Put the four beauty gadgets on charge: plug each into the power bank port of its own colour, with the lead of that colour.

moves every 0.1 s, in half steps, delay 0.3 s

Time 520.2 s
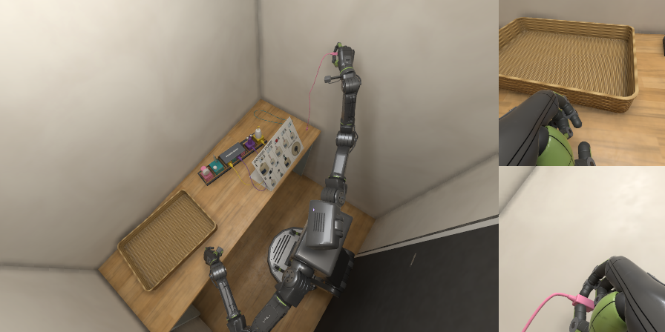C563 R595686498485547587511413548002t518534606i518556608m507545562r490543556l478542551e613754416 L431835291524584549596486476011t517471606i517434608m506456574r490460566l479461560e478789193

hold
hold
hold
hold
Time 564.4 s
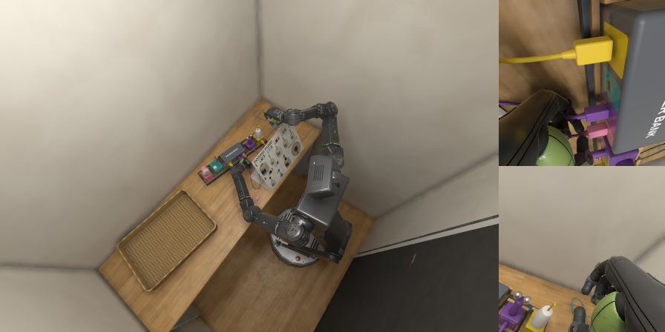C563 R513766462474595520443468576008t517530607i518564608m506544574r490540566l478539560e600760469 L475846448537508592497401509001t518465606i519442606m506456569r490458561l479460555e484816334

Li499495501
hold
hold
L502504490
L504504482m499499501
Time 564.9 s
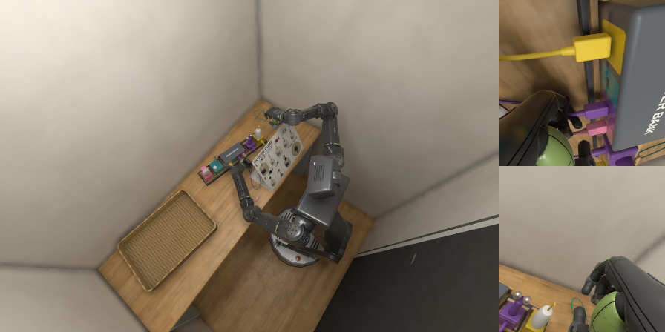C563 R513766462474595520443468576008t517530607i518564608m506544574r490540566l478539560e600760469 L476845448537508592497400509009t518470606i518436608m506457574r490459566l478461560e484816334

L506502470
L506500458
L504492446
L500480436m500500499
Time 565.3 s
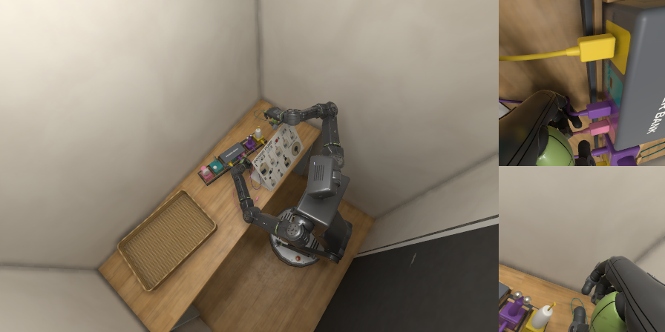C563 R513766462474595520443469576008t517530607i518564608m506544574r490540566l478539560e600760469 L476845447537508592497400509009t518470606i517435608m506456575r490459566l478461560e484817333

L490464430500504504500i500499500
L476450430500508510500i500502500
L468452432500516518500i501503500
L466462436500522524500
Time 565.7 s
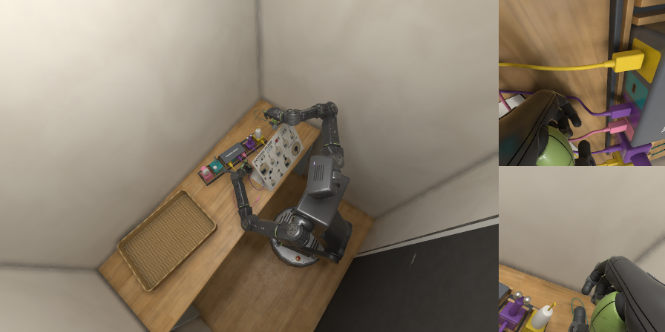C563 R513766462474595520443469576008t517530607i518564608m506544574r490540566l478539560e600760469 L476843436537508592497401510011t518470606i517432608m506456574r490459566l478461560e481820323

L468472440500524528500i500502499
L470476442500524528500
L474478444500524530500i500501500e476472464
L480482446500524530500e480472464
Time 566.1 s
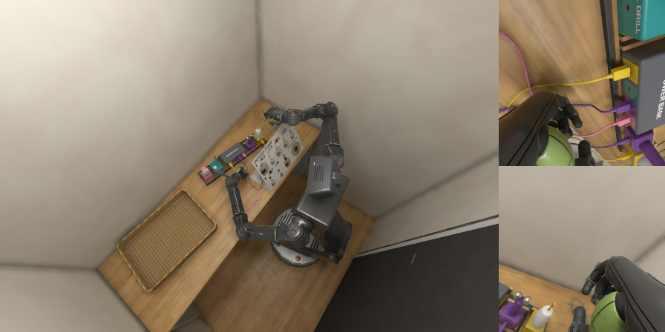C563 R513766462474595520443468576008t517530607i518564608m506544574r490540566l478539560e600760469 L470834422547515587513401510010t518470606i518435608m506456574r490459566l478461560e475817311

L488490448498524528500
L496494450498526528500
L504500450500526530500
L508502452500524530500
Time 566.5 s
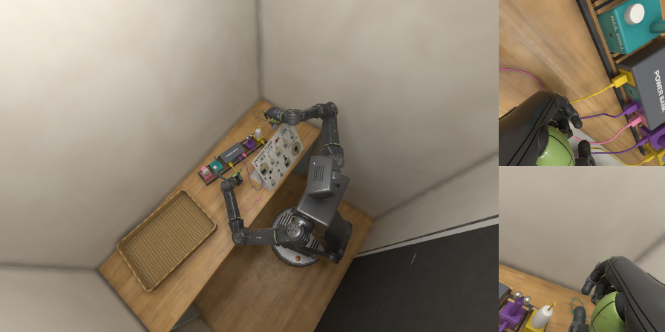C563 R513766462474595520443468576008t517530607i518564608m506544574r490540566l478539560e600760469 L465831410557527578536407506009t518470606i518436608m506456574r490459566l478461560e470812303

L510504452498524528500
L510504452498524528500
L508504452500524530500
L508504452500524530500
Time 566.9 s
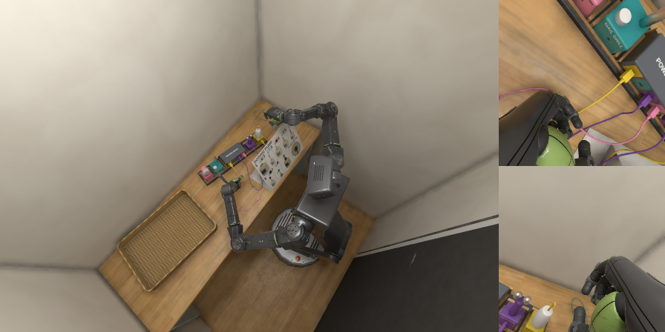C563 R513766462474595520443469576008t517530607i518564608m506544574r490540566l478539560e600760469 L466832399563541566556417498009t518470606i518436608m506456574r490459566l478461560e469809294

L510502452500524528500
L512502452498524528500
L514504454498524530500
L516508456500524530500
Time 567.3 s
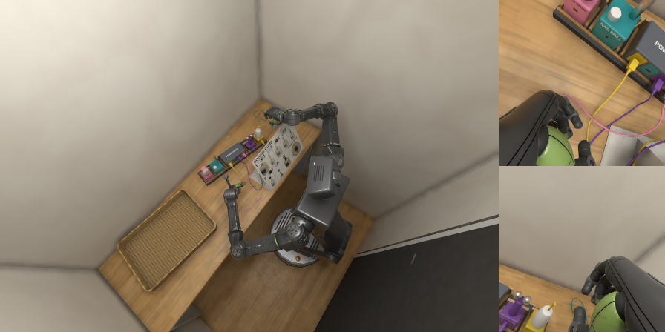C563 R513766462474595520443469576008t517530607i518564608m506544574r490540566l478539560e600760469 L468834389563555555571431487009t518470606i518436608m506456574r490459566l478461560e469807285

L520512458500524528500
L524516460498524528500
L530518464498524528500
L532520466498524528500
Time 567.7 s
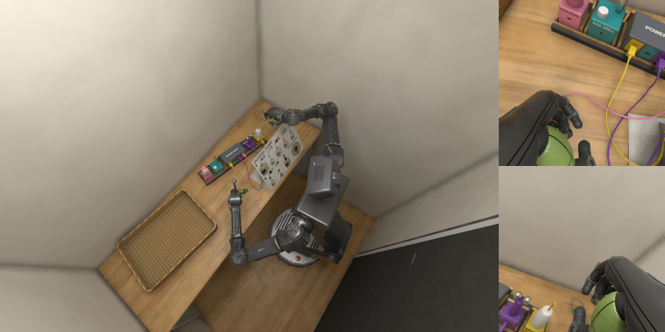C563 R513766462474595520443468576008t517530607i518564608m506544574r490540566l478539560e600760469 L471836379558569544581448474009t518470606i518436608m506456574r490459566l478461560e470805276

L532520466500524530500
L532520466500524528500
L528516468498522526500
L524514474498518522500
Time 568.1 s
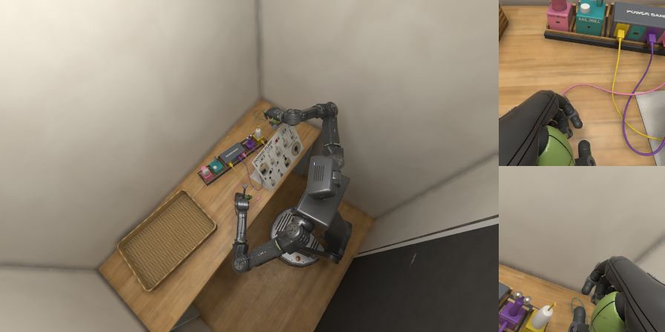C563 R513766462474595520443468576008t517530607i518564608m506544574r490540566l478539560e600760469 L476841371549581533585465459009t518470606i518436608m506456574r490459566l478461560e472805269

L518510482500512514500
L512506488500508508500
L506502494
hold
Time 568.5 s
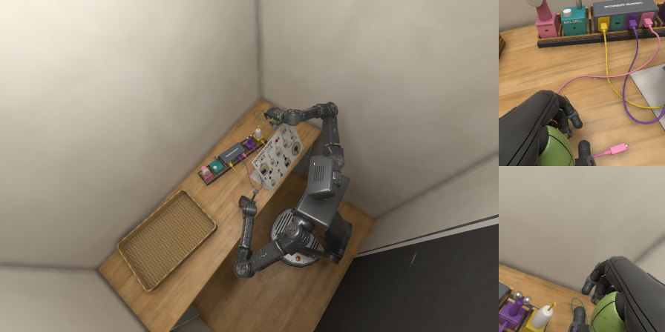C563 R513766462474595520443468576008t517530607i518564608m506544574r490540566l478539560e600760469 L482845365538589526582480447009t518470606i518436608m506456574r490459566l478461560e475804263

hold
hold
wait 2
L500498500
hold
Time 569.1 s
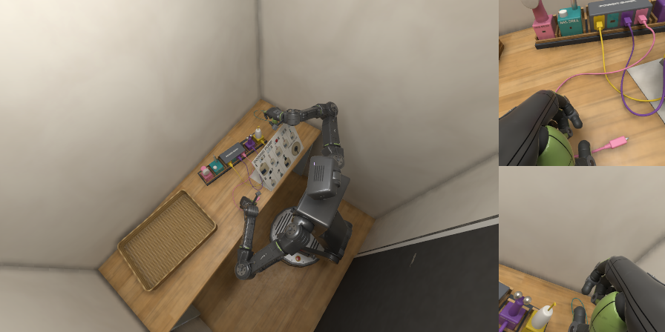C563 R513766462474595520443468576008t517530607i518564608m506544574r490540566l478539560e600760469 L482846364536590525582482445009t518470606i518436608m506456574r490459566l478461560e476804261

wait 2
L506504500502500504500
L512510502504502508500
L522520504508504512500
L530530506512504516500
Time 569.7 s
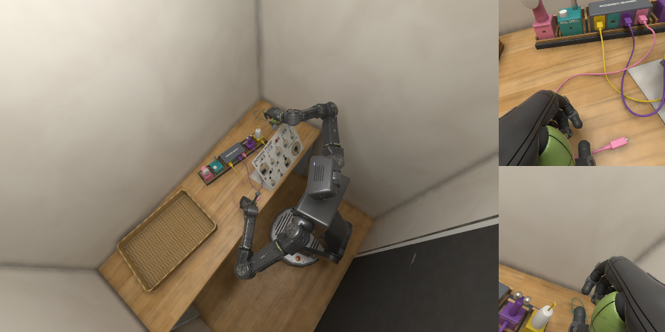C563 R513766462474595520443468576008t517530607i518564608m506544574r490540566l478539560e600760469 L482846364536590525582482445009t518470606i518436608m506456574r490459566l478461560e476804261

L534540508514504518500e520532496
L532544510512504516500
L520536508506504510500
L508526504
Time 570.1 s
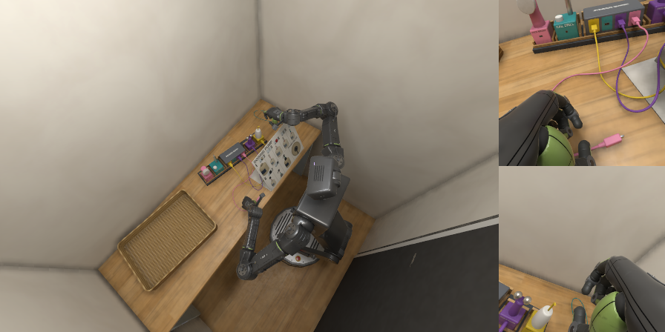C563 R513766462474595520443468576008t517530607i518564608m506544574r490540566l478539560e600760469 L486850365529591529582492443009t518470606i518436608m506456574r490459566l478461560e478808260

L502514500
L500506498
L500502498
hold
